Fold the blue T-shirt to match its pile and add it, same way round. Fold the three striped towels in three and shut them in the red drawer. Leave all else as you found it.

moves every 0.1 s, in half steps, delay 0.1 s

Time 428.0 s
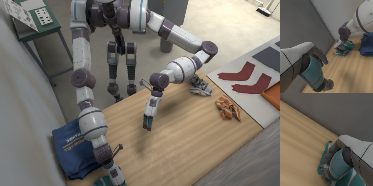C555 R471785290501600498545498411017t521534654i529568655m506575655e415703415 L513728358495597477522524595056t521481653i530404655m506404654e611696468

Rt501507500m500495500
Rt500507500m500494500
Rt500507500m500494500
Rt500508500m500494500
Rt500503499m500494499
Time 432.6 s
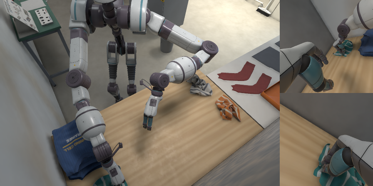C555 R471778290501600497545497411000t522544654i530561655m507562654e408702414 L513728359495597477522524595056t521481653i530404655m506404654e612695468

R505442510498498498500 L503494510
R503444512496498496500e443480495 L503494510
R503446516495496494500e443480495 L503492512
R505444516495496494500 L503488514
R508446517496496496500 L503488516
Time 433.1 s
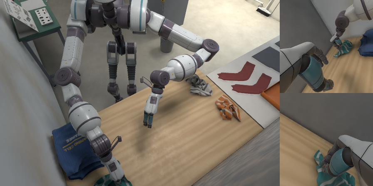C555 R472762293503600494547493412000t522544654i530561654m507562654e395697412 L514726362495597477522524595056t521481653i530404655m506404654e613694470

R510446519494496497500 L503486516
R510446521493496495500 L503486516
R510448521495496494500 L504488518
R510448519496496496500 L502490518
R510448521494496497500e468480501 L502490518
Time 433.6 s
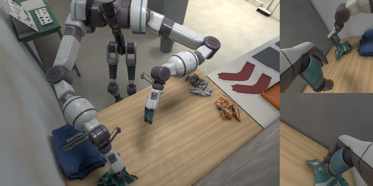C555 R475748298507599488549486414000t522544654i530561654m507562654e383694413 L514722366495597477522524595056t521481653i530404655m506404654e615691473

R508448521494496497500e464480501 L504492518498500500500
R508448521493496495500e466484503 L504494518
R508448521493496495500 L502496520498500502500
R508446521493496495500 L502492518498500502500
R506450524493498495500 L500496520498500500500
